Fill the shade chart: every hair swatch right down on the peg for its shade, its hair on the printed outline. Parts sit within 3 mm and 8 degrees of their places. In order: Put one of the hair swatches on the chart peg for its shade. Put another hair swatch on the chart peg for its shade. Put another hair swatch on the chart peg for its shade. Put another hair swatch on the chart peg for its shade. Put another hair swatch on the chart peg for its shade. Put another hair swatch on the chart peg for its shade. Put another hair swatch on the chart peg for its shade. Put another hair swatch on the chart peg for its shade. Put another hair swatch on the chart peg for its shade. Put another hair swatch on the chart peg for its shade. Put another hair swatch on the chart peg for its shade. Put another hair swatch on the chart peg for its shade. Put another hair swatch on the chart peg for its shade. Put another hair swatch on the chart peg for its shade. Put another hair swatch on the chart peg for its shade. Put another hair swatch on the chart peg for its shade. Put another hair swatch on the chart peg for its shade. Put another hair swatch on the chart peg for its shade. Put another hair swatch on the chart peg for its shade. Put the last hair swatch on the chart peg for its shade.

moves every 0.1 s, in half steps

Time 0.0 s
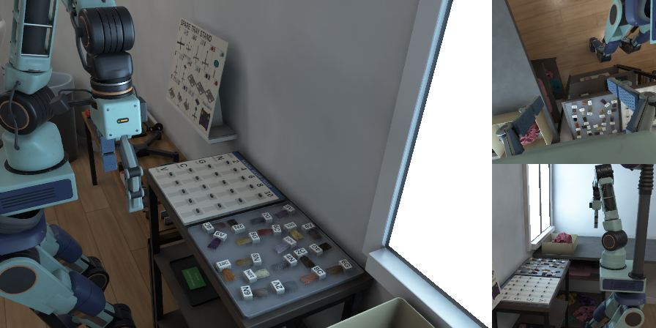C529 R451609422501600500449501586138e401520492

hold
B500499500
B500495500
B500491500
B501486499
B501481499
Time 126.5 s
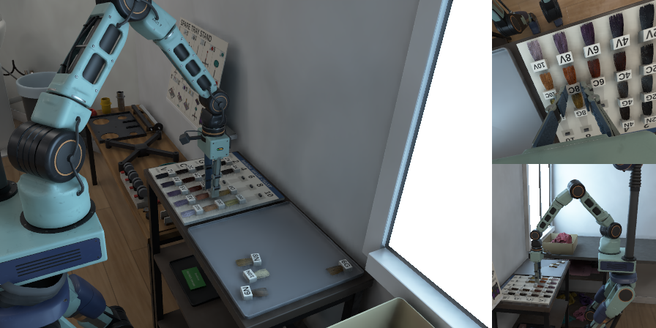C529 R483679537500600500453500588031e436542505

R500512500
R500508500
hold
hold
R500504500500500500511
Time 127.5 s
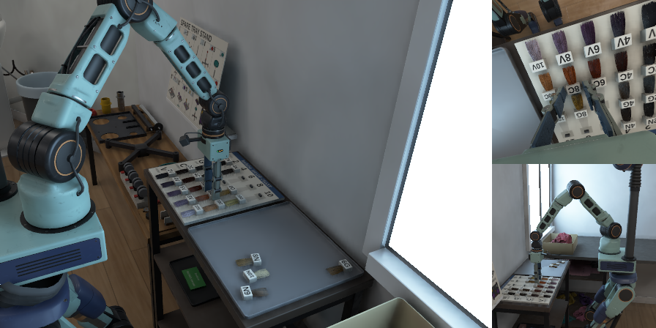C529 R483679537500600500453500588042e437542505

R502466489
R507478474499502502500
R514490450499504502500
R521494424498506503500
R525496401498506503500
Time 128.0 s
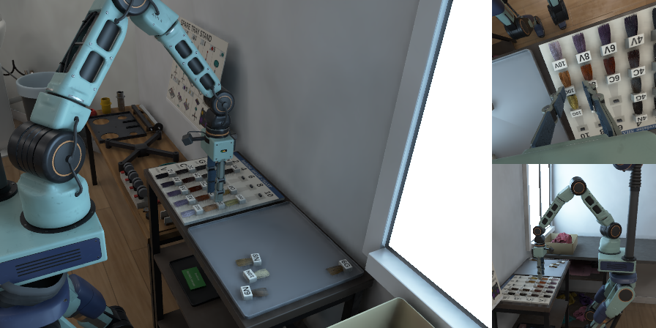C529 R487674524498600499456500590042e438537499

R532500382498508503500
R532500374497508505500
R532500372497508505500
R533500370497508505500
R534500371497508505500
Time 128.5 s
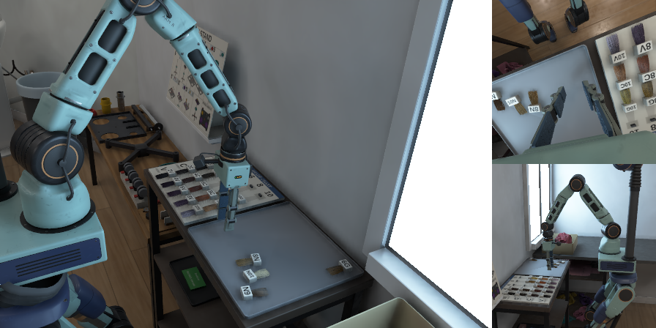C529 R497674490494600498463500593042e448534485

R534500371497510505500
R533500373497510505500
R534500371497508505500e540512457
R534502371497508505500e542516458
R530506382498508503500e544518459
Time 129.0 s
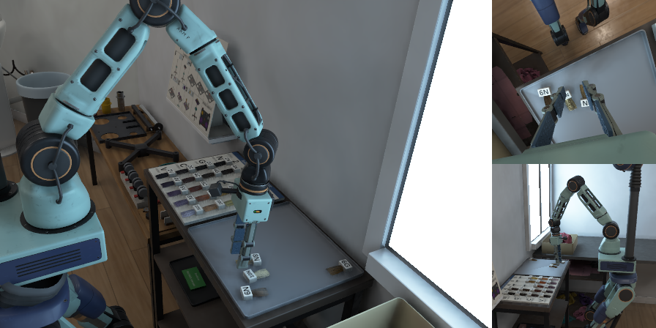C529 R507675455489599497471500596042e460536472

R527510395498508503500
R520512421
R514514446497502501500
R508510472497502501500
R504506490
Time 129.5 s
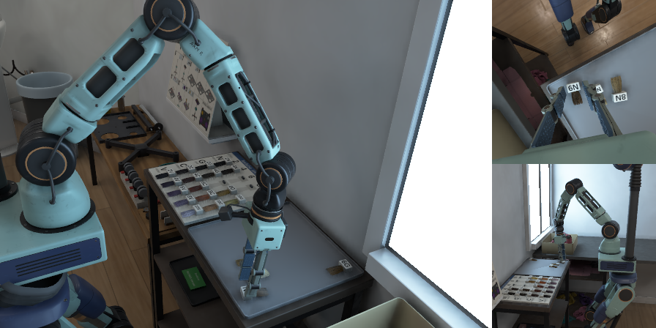C529 R511678439486599496474500597042e468541464

hold
R500500500
hold
hold
R500508500
R498516499
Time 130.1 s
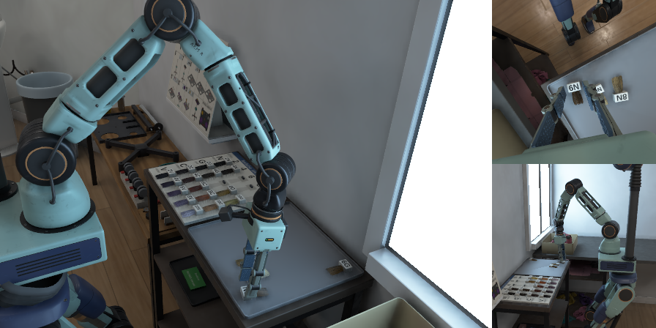C529 R511678439487599496474500597042e469541464

R498518499
R498518499502500501460
R500512500501500498460
R503506499501500498460
R500500500500500500500
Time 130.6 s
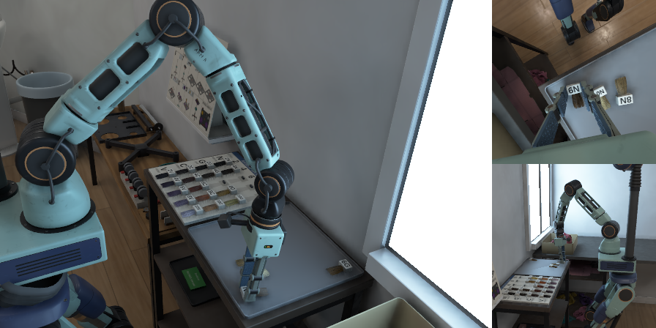C529 R511682439487599497474500597032e471543463

hold
hold
R500482500
R501462503500498500500
R500460516500486500500
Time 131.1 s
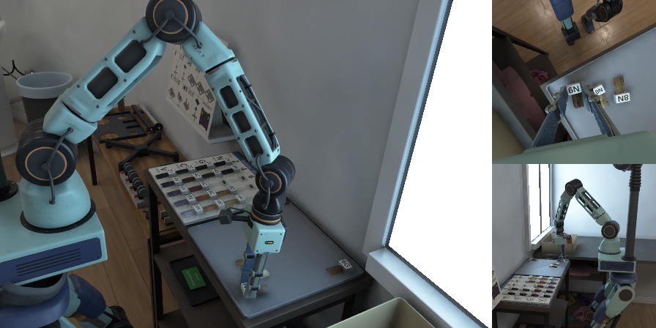C529 R511678439487599497474500597031e469541464

R499470537500472500500
R499480563499454502500
R500486584500436500500
R499492602500420500500
R498496618500408500500
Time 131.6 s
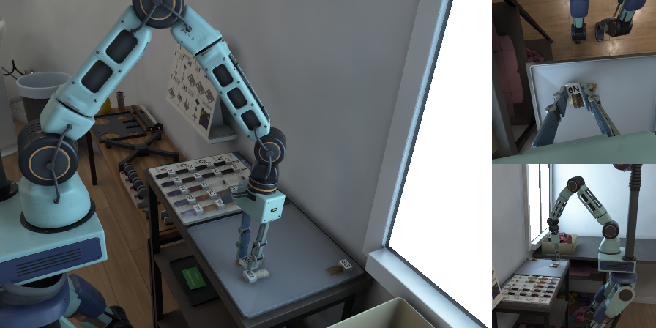C529 R510673458490599491431500573031e461536470

R498500626500404500500
R501500625501406498500e476500544
R501500625501404498500
R498500626500404500500
R499500624500406500500
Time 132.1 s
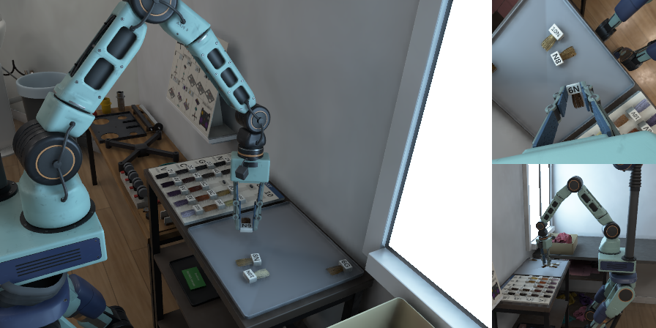C529 R509673492502599486401500490031e455536482

R501500625503404499500
R499500624503406499500
R499498624500404500500
R498500626500404500500
R500500627503404499500
